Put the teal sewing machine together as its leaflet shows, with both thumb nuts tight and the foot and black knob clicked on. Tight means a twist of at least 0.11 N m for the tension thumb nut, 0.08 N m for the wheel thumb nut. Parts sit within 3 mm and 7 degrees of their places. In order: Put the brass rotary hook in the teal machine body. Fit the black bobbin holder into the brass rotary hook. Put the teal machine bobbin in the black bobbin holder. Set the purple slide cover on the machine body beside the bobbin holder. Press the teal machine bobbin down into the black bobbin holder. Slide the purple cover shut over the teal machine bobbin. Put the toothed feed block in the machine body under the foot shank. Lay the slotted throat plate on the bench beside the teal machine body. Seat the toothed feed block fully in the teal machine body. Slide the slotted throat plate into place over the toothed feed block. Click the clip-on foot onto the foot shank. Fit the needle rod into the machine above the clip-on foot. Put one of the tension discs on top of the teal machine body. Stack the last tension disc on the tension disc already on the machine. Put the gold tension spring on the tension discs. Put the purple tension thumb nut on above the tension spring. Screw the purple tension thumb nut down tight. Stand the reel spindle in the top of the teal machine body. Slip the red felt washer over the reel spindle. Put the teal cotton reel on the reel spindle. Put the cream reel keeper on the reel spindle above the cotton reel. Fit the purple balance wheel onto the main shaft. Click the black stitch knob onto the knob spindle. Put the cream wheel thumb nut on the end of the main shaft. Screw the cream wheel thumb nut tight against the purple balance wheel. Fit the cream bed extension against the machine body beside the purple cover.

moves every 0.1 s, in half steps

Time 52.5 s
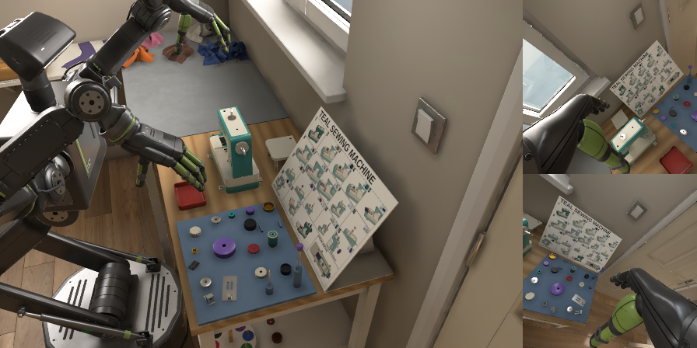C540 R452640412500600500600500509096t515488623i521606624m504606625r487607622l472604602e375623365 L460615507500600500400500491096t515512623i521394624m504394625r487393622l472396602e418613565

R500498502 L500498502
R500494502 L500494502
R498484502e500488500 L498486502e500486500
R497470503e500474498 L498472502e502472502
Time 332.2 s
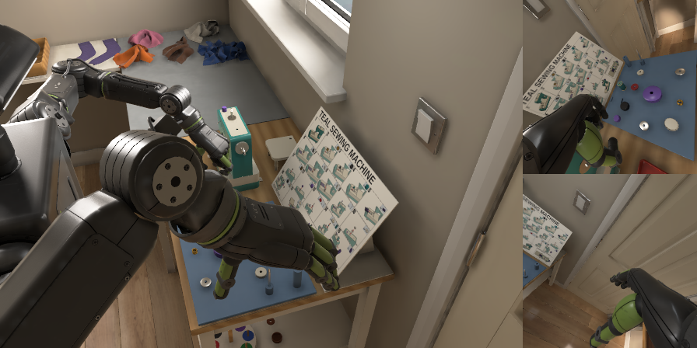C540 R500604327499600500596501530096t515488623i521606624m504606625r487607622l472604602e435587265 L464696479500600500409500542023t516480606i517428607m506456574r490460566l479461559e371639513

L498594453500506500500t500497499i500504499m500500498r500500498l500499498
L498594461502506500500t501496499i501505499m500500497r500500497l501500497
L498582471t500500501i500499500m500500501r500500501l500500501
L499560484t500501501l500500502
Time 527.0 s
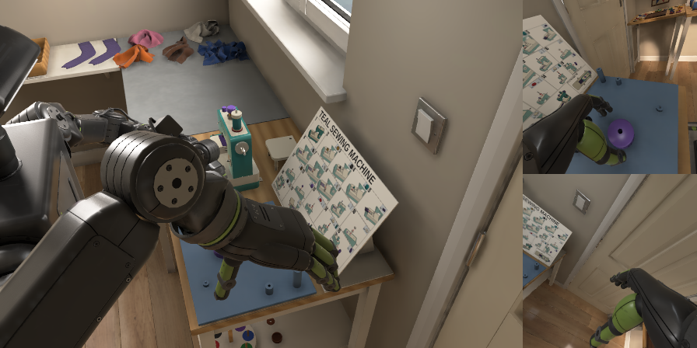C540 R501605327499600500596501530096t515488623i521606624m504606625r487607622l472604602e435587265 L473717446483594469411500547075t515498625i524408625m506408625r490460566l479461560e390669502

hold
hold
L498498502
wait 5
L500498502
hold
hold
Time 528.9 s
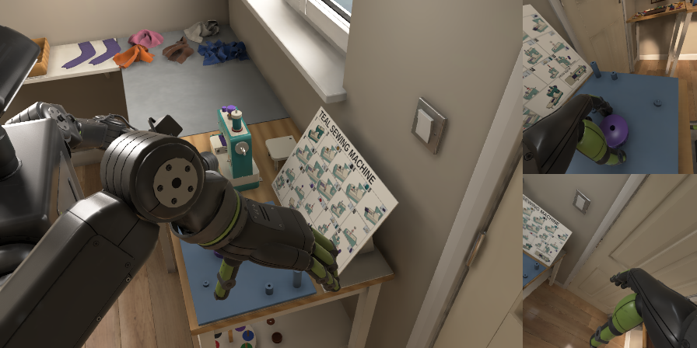C540 R501605327499600500596501530096t515488623i521606624m504606625r487607622l472604602e435587265 L472725444484594469411500546075t515498625i524408625m506408625r490460566l479461560e389673500

hold
Lt500497500i500505500m500505501
hold
Lt500497500i500505500m500505500
Lt500497500i500505500m500505500
Lt500497500i500505500m500505500
Lt500497500i500505500m500505500
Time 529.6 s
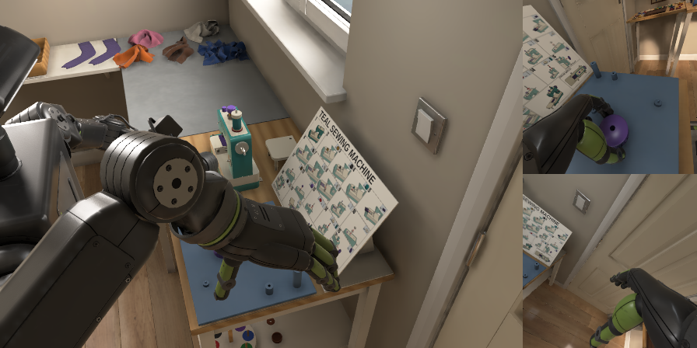C540 R501605327499600500596501530096t515488623i521606624m504606625r487607622l472604602e435587265 L472725443484594469411500546066t515494625i524415625m507412625r490460566l479461560e389673500

Lt500497500i500505500m500505500
Lt500496500i500505500m499505500
Li500505500m499505500
Lt500501500i499500500m499505500
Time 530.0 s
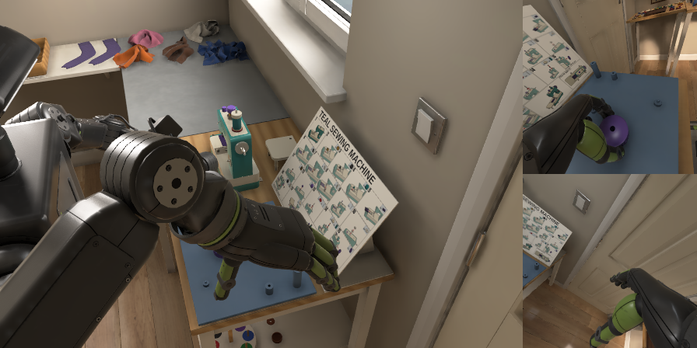C540 R501605327499600500596501530096t515488623i521606624m504606625r487607622l472604602e435587265 L472725443484594469411500546058t515491625i524421625m507416625r490460566l479461560e389673500

Lm500505500
Lm500505500
Lm500505500
Lm500505500
Lm500505500
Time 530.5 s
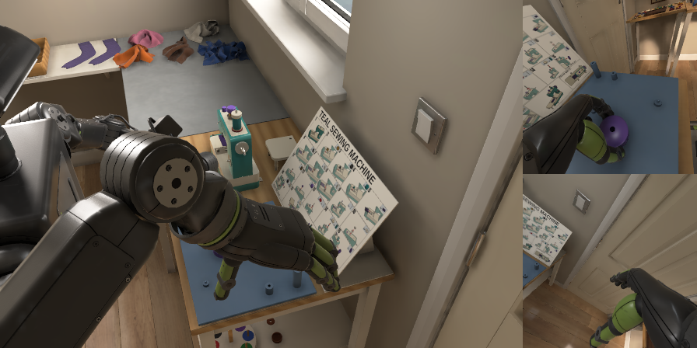C540 R501605327499600500596501530096t515488623i521606624m504606625r487607622l472604602e435587265 L472725443484594469411500546057t515493625i523420625m507421625r490460566l479461560e389673500

Lt501494500i500503500m499502500l500500499
Lt501481498i500509499m499507498r500500497l500500498
Lt502469496i499514498m499512497l501500497
Lt502468494i499515497m499515496r500500497
Lt502468493i499518496m499518495r500500497l501499497
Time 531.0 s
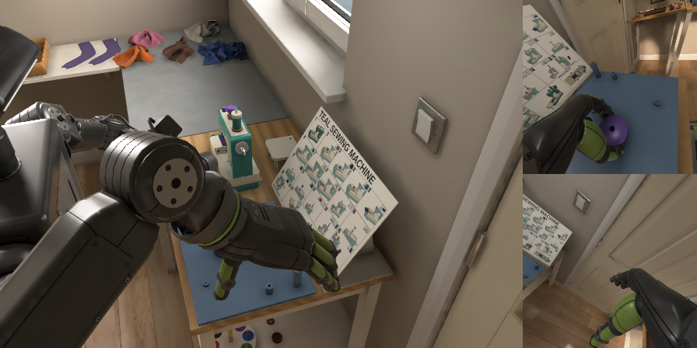C540 R501605327499600500596501530096t515488623i521606624m504606625r487607622l472604602e435587265 L471725443484594469411500546051t515489625i524422625m506422625r490460563l479461557e389673500

Lt502468493i499518497r500500497
Lr500500497l500500498
Li498517497r500500497l500500498
hold
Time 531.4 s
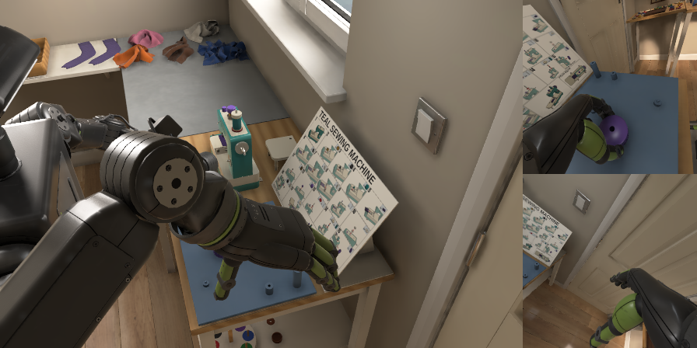C540 R501605327499600500596501530096t515488623i521606624m504606625r487607622l472604602e435587265 L471725443484594469411500546051t515489624i524423625m506423625r490460560l479460555e389673500

L498498502r500499497l500499498
L498480502502498498500
L496462499505496497500
L492460498510490492500r499499499l500499498
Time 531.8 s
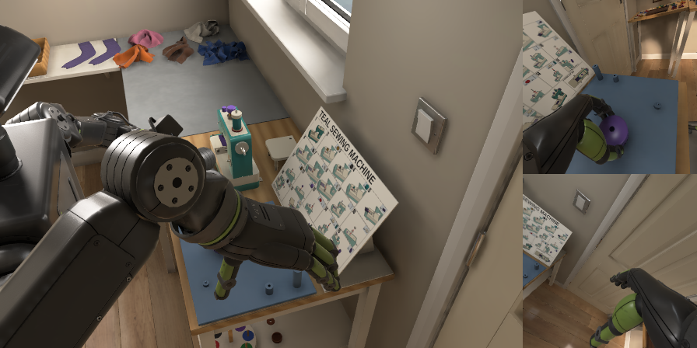C540 R501605327499600500596501530096t515488623i521606624m504606625r487607622l472604602e435587265 L471720444486595471410500544051t515489624i524423625m506423625r490459557l479459553e388671501

L488472497517482487500
L484482499522478484500
L484488499524478483500r500499499
L485492501524478483500
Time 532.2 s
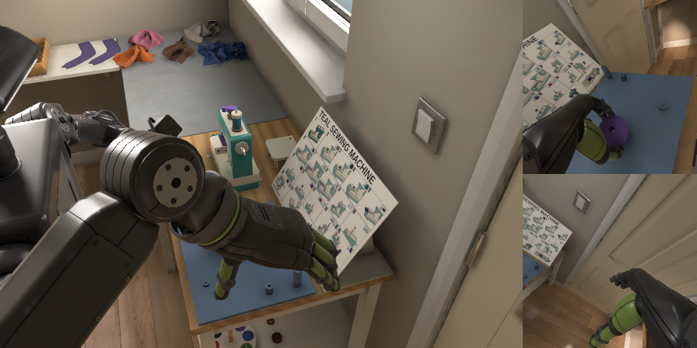C540 R500604327499600500596501530096t515488623i521606624m504606625r487607622l472604602e435587265 L468717444501599486405505530051t515489624i524423625m506423625r490458556l478459551e383670502

L487496501524478485500
L489498504524478485500
L489498506524478483500
L490498506524478483500
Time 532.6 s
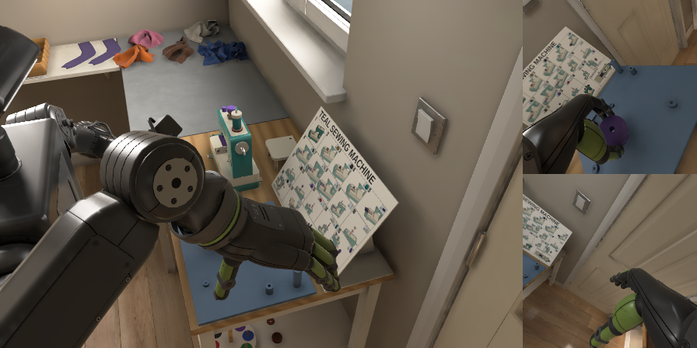C540 R501605327499600500596501530096t515488623i521606624m504606625r487607622l472604602e435587265 L467717445514599505402514515051t515489624i524423625m506423625r490458556l478459551e378676497

L490500506524476483500
L492500509524476483500
L494500511526478483500
L496500511526478485500
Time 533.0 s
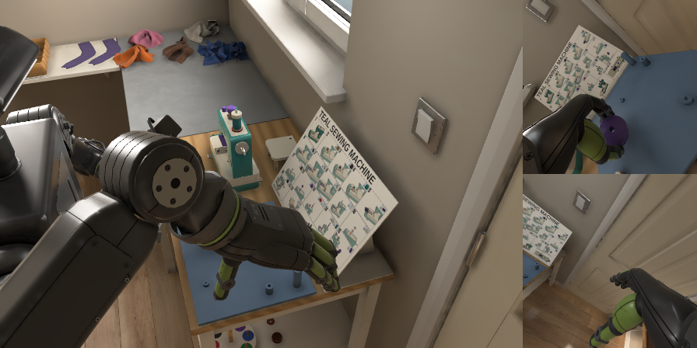C540 R500604327499600500596501530096t515488623i521606624m504606625r487607622l472604602e435587265 L465717448524594526403525501051t515489624i524423625m506423625r490458556l478459551e374685489

L497500512524478485500
L499500514524476483500
L501498516526476483500
L502496517524478483500
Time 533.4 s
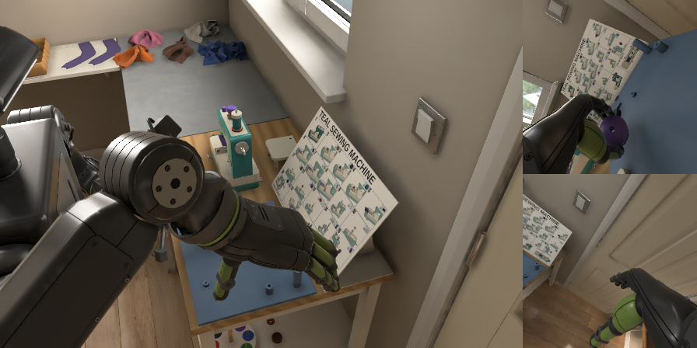C540 R500605327499600500596501530096t515488623i521606624m504606625r487607622l472604602e435587265 L466716452529584546408537489051t515489624i524423625m506423625r490458556l478459551e372692480

L504494517524478483500
L506492520524478485500
L510492521524478485500
L513490523524476483500e522516472
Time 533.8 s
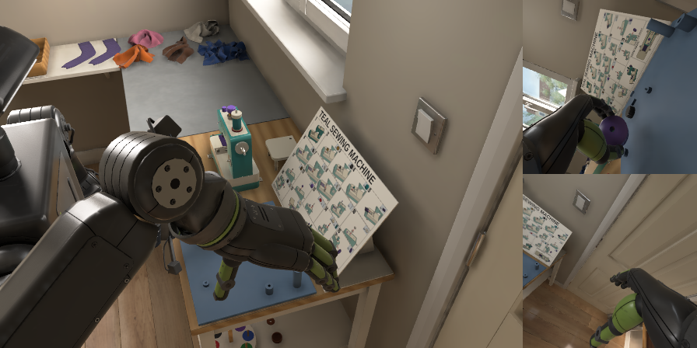C540 R500604327499600500596500530096t515488623i521606624m504606625r487607622l472604602e435587265 L468714457529570565416551482051t515489624i524423625m506423625r490458556l478459551e373697472

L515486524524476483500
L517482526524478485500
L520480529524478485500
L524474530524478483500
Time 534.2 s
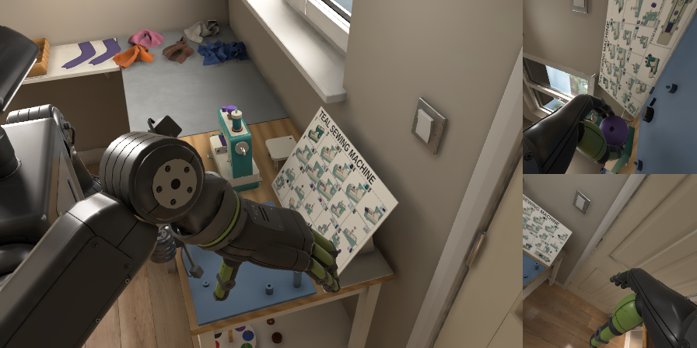C540 R500605327499600500596500530096t515488623i521606624m504606625r487607622l472604602e435587265 L472710463524554581427565479051t515489624i524423625m506423625r490458556l478459551e379699467

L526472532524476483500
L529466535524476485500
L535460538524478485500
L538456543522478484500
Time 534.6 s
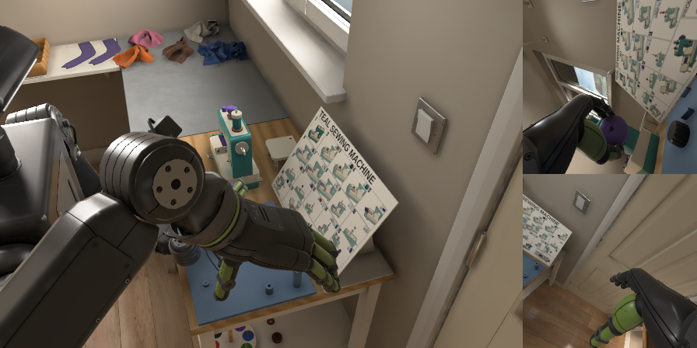C540 R501605327499600500596500530096t515488623i521606624m504606625r487607622l472604602e435587265 L478701471514535592439577480051t515489624i524423625m506423625r490458556l478459551e389701463

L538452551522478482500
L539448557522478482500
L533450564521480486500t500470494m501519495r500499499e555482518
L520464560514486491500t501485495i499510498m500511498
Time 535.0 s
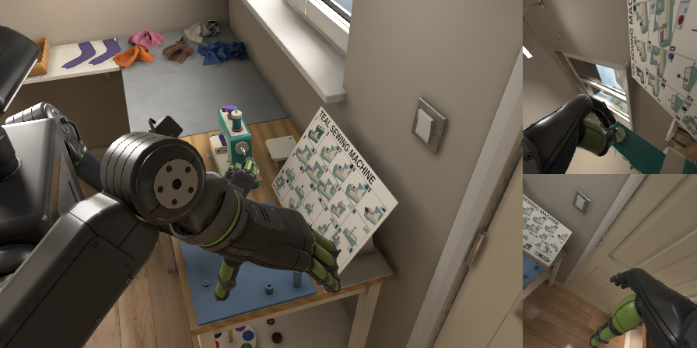C540 R501605327499600500596501530096t515488623i521606624m504606625r487607622l472604602e435587265 L486691484502519598451586484003t516458618i522440622m506440620r490457556l478459551e402698464

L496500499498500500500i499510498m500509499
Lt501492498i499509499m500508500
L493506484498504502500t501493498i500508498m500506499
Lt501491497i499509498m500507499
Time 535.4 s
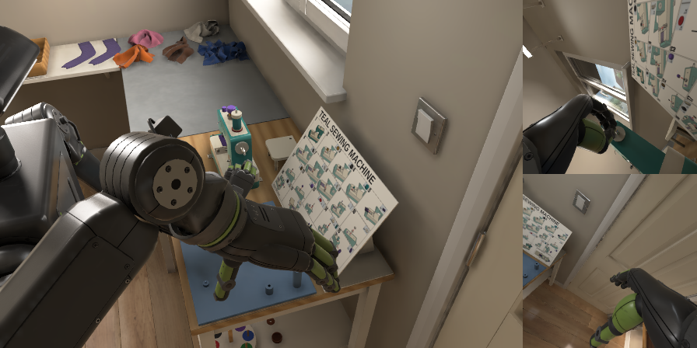C540 R501605327499600500596501530096t515488623i521606624m504606625r487607622l472604602e435587265 L485692482503521598450585483000t517454618i522445622m506448620r490457556l478459551e402698464

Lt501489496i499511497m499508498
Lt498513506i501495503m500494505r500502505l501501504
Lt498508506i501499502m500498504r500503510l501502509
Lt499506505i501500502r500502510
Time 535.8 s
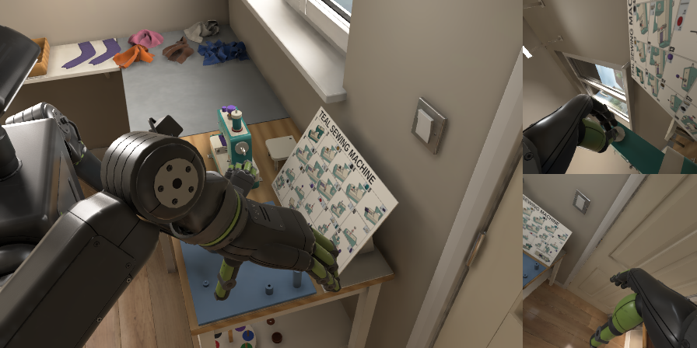C540 R501605327499600500596501530096t515488623i521606624m504606625r487607622l472604602e435587265 L485692482504521598450585483002t515462624i523444625m506446625r490460562l479460557e401698464

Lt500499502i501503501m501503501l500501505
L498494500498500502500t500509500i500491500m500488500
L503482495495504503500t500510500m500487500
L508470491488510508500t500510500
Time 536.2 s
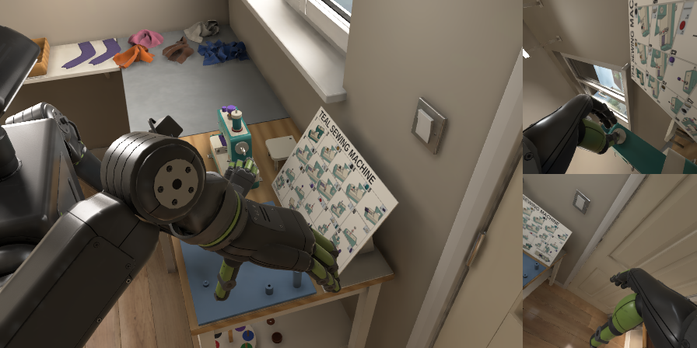C540 R501605327499600500596501530096t515488623i521606624m504606625r487607622l472604602e435587265 L486690481505524597448584482016t515469624i523437625m506437625r490460566l479461560e402698464

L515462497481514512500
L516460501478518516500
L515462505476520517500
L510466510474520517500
